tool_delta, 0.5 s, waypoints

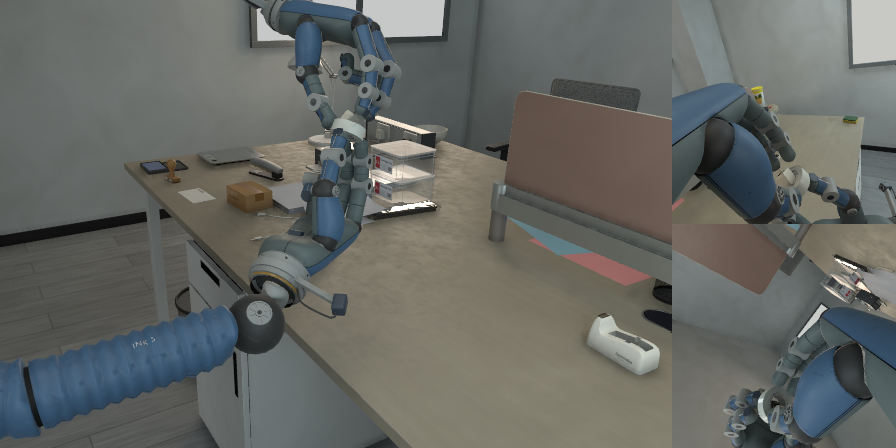R 20 240 927, 16 -91 38, 38 41 83, 30, tips 26 47 198, 42 103 200, 12 102 199, -18 64 106. L 23 180 948, 15 86 -49, -89 33 31, 38, tips 26 -40 197, 42 -105 199, 10 -104 198, -19 -69 90. Camera 625, 1 37 93, 100 -2 0

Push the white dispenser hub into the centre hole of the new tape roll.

R500500501500500500498t500501500i500499500m500500501r500500500 L508489482484470488491t501492499i500502500m501502500r500502503
